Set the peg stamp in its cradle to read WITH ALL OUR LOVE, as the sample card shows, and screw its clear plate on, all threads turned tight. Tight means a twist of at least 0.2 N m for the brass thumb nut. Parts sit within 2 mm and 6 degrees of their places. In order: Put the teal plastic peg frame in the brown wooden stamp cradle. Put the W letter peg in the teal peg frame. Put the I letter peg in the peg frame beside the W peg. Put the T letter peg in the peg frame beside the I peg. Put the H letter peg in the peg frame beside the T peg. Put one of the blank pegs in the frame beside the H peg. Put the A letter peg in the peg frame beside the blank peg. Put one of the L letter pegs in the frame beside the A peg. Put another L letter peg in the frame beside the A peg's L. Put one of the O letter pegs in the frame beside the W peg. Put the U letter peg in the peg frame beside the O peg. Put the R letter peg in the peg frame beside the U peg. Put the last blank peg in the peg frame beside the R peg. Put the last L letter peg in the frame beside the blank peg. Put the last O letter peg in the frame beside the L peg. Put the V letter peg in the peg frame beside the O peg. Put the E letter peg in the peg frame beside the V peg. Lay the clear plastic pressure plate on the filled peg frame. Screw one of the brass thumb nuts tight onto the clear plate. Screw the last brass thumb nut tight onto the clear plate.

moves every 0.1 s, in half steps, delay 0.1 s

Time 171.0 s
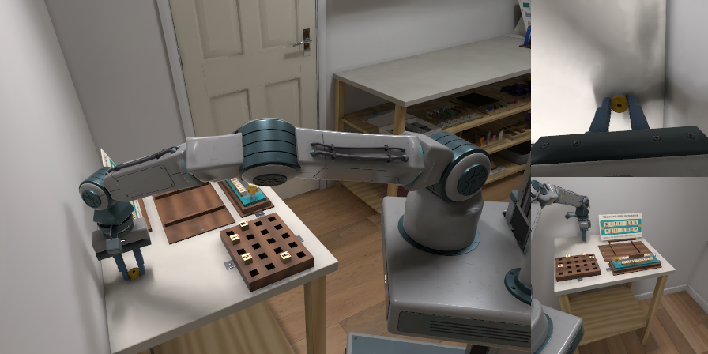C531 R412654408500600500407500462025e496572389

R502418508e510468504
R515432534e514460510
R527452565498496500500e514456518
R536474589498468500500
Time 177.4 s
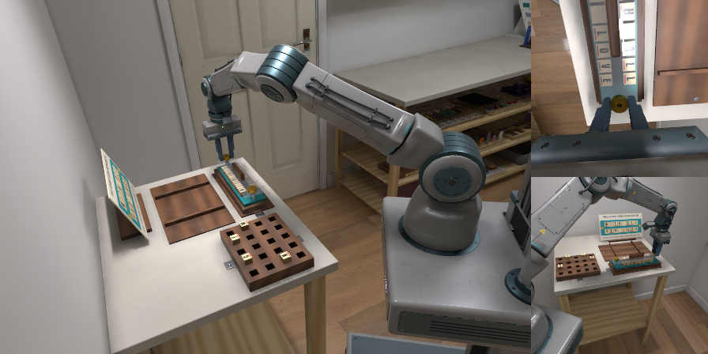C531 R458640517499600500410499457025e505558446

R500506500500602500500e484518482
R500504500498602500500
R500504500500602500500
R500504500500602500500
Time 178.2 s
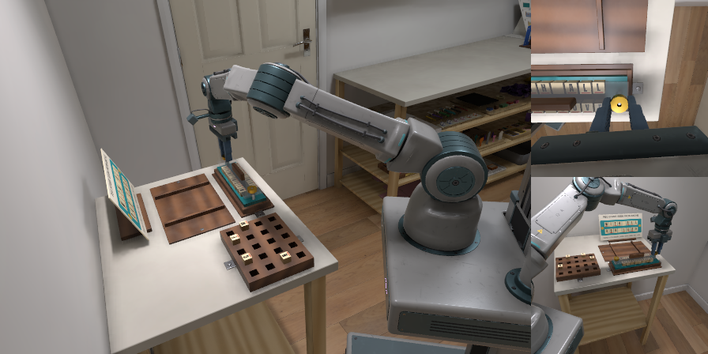C531 R458640517500600500452499588024e500565440

R500506500498602500500e488522490
R500504500498602500500
R500504500500602498500
R500506500498602498500
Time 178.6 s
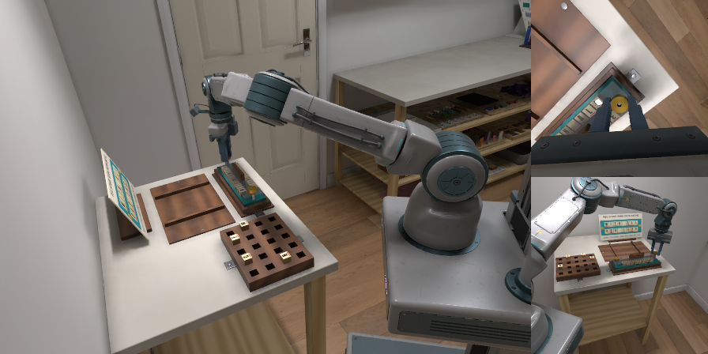C531 R458640516499600500525500597024e498568438

R500506502498596500500e492522496
R500506502500560500500
R500504502500522500500
hold
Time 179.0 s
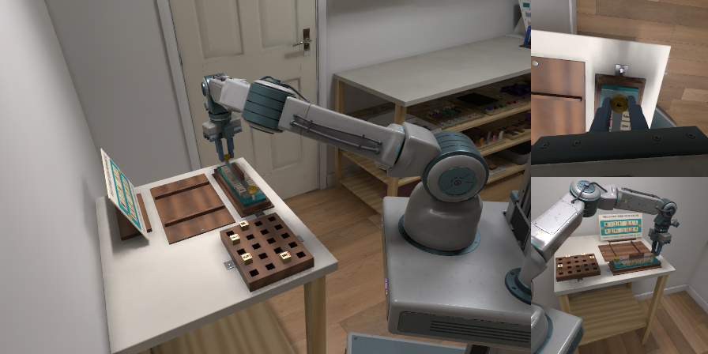C531 R458640516500600501583500556024e496571437

hold
R500506502500502500511
hold
hold
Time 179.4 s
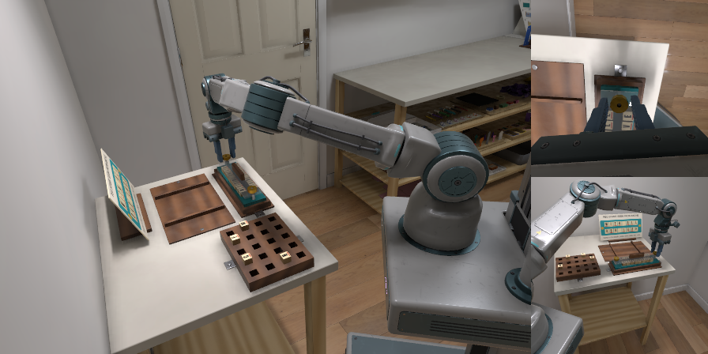C531 R458640516500600501584500554034e496571437

R500498500
R500498500500492500500
R500498500500456500500
R500496500500418500500
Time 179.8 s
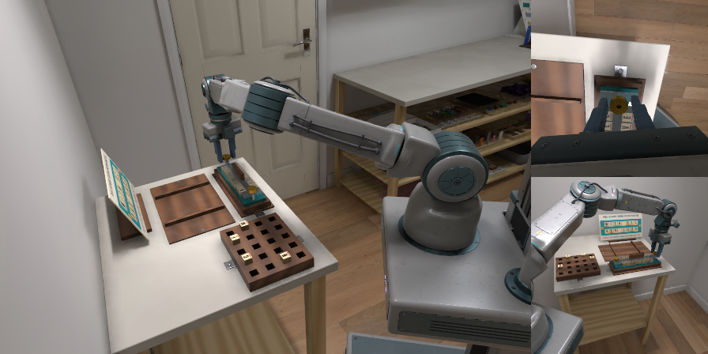C531 R458641517500600501580500559035e496571437

R500496500500398500500
R500498500500394500500e506488506
R500498500500394500500
R500500498500396500500
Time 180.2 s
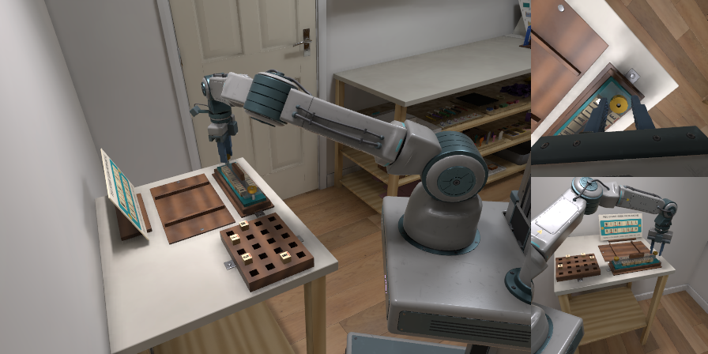C531 R458640517500600500518500598035e498568439

R500498500500396502500
R500498502500396502500
R500500500502394500500e508486508
R500500500502394500500
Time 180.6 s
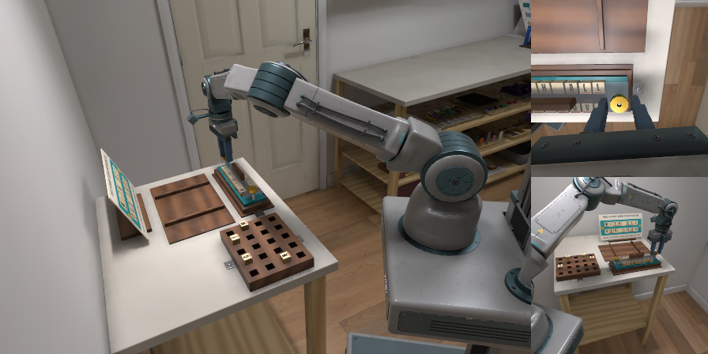C531 R458640517499600500443500582035e500564441

R500500498500396500500
R500498502500396500500
R500500500500396500500e510488510
R500500500500396500500
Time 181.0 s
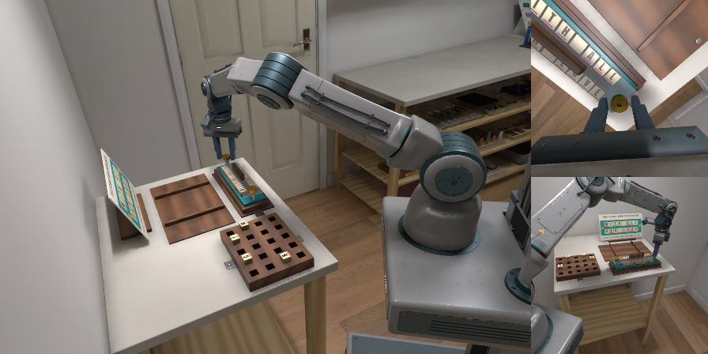C531 R458640517500600500402500518035e503560443

R500500500500394500500
R500500500500394502500
R502500500500396502500
R500498500502396500500e510488510
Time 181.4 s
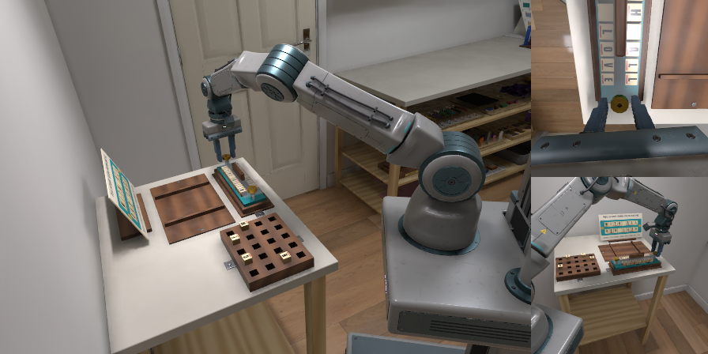C531 R457640517499600500418499442035e505557447

R500500500502396500500
R498500498500394500500
R502498500500394500500
R500500500500396500500
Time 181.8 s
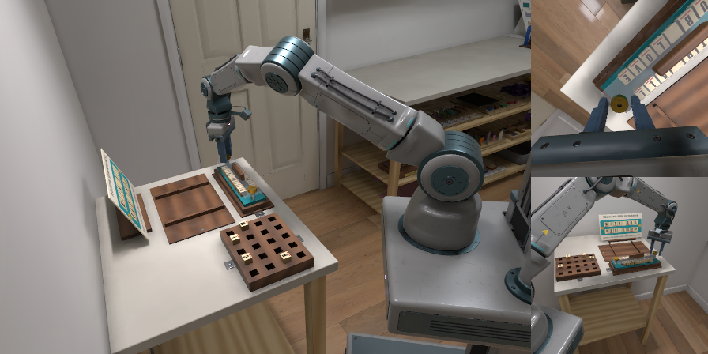C531 R457640517500600500474500404035e508555450

R500500500500396500500e512494512
R500500500500396502500
R500500498500396502500
R502500500502396502500
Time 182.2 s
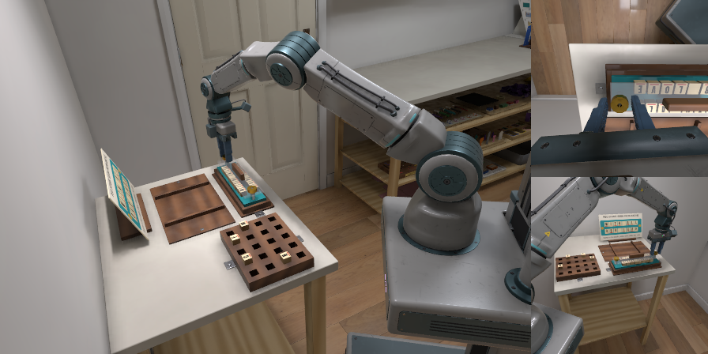C531 R457640517500600500558500419035e511553453

R500500500502394500500
R500498500500394500500
R500500500500396500500e514494516
R502500500500396502500
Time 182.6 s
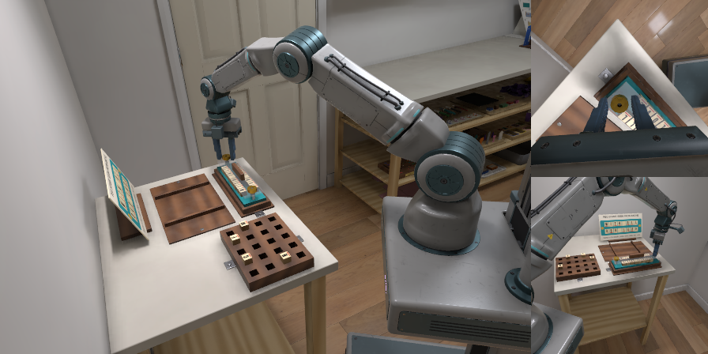C531 R458640517500600500599500484035e515551458

R500500498500396502500
R500500500500402500500
R500500500500438500500
hold
